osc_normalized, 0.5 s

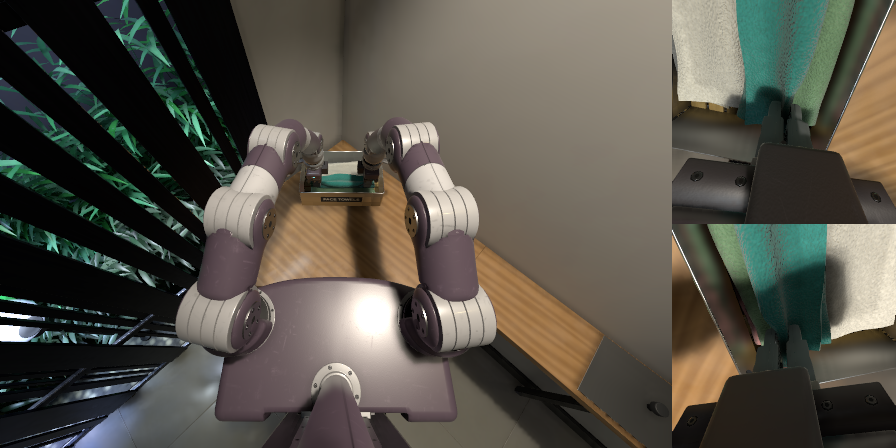R 582 -118 891, 8 1 -100, 100 -1 8, 11. L 581 74 890, 8 -2 -100, -100 2 -8, 8. Base. Head 0 63. Camera 7 0 1668, 45 0 -89, 0 -100 0

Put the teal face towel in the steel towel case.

[-0.061, 0.003, -0.083, -0.018, 0.091, -0.007, 0.87, -0.054, -0.005, -0.079, 0.019, 0.107, 0.001, 1.00, 0.000, 0.000, 0.000, 0.000, 0.000]
